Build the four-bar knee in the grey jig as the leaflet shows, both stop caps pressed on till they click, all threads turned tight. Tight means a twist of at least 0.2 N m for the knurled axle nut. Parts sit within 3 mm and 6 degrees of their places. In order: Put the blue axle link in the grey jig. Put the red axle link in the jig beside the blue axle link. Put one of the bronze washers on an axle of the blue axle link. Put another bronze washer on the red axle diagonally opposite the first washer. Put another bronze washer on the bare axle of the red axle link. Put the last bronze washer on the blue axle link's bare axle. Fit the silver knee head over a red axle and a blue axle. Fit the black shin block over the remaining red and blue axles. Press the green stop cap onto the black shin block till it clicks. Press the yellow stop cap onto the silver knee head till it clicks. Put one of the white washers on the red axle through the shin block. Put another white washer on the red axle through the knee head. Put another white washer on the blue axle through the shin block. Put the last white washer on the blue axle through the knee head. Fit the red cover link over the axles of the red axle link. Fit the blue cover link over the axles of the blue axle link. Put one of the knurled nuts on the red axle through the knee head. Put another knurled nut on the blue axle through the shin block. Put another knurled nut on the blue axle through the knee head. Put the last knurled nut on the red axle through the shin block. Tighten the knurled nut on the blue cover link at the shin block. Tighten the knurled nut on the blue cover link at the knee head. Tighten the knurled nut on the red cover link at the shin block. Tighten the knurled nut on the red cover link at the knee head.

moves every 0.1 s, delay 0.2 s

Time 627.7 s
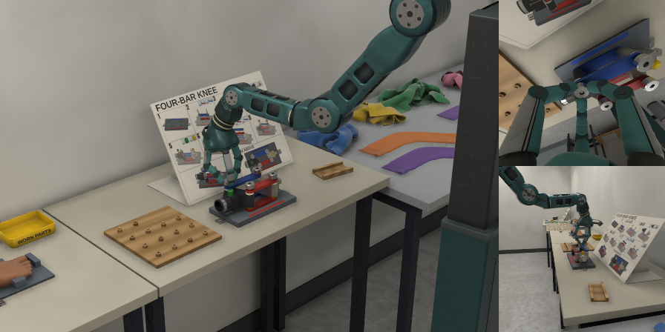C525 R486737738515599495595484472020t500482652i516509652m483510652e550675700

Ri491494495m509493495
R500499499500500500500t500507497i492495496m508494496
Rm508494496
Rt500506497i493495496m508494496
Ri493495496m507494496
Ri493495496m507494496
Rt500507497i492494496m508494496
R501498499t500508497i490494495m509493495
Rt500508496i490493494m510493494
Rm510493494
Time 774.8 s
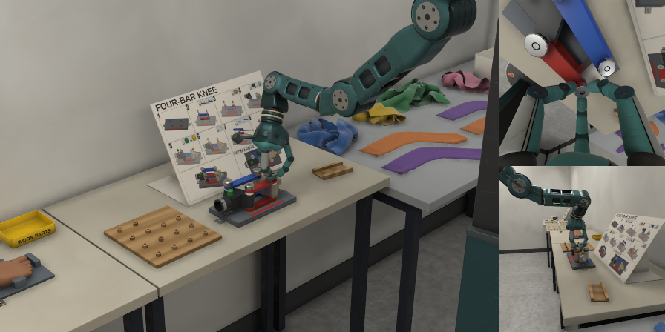C525 R517738747506599510547488587020t500482651i516509651m484509652e564668708

R499499500501543501500
R500499501501542501500
R500499501501543501500
R500499501501543500500
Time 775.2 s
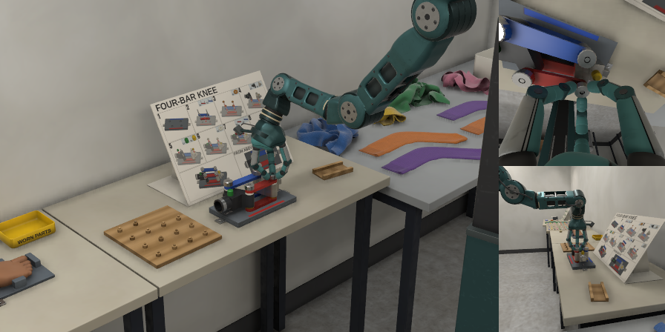C525 R517738747511599505589488544020t500482651i516509651m485509651e568673703

R500499501501543500500
R500499500501540500500
R500499500502536500500
R500499501502529500500
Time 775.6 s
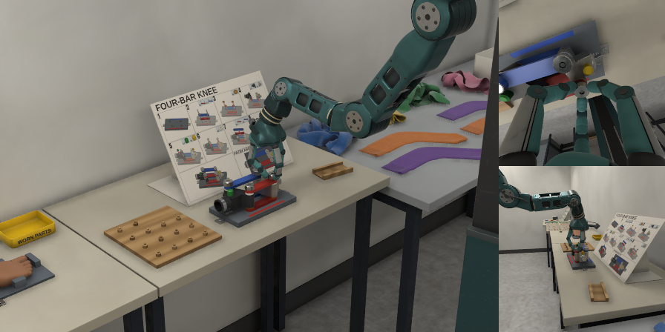C525 R516738747512599496598488484020t500481651i516509651m485509651e571677698

R500499501502521500500
R500499500501512500500
Rt500509496i489493494m511493494
Rt500507497i490494495m509494495
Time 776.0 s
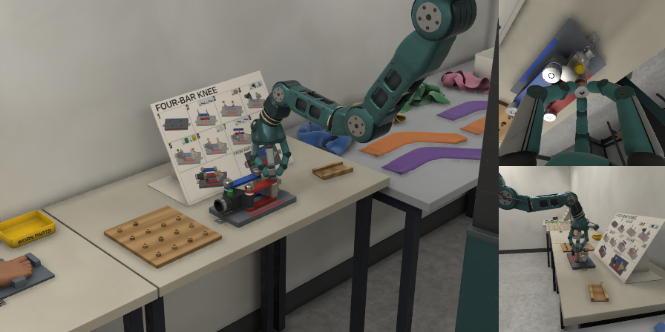C525 R516738747510599493585488448020t500481651i516509651m485509651e572679695

Rt500509496i489493494m511493494
Rt500507497i491494495m509494495
R500499500t500502499i497498499m503498499
R500499500500499500500t500499500i501500500m499500500
R500499500500498500500t500499500
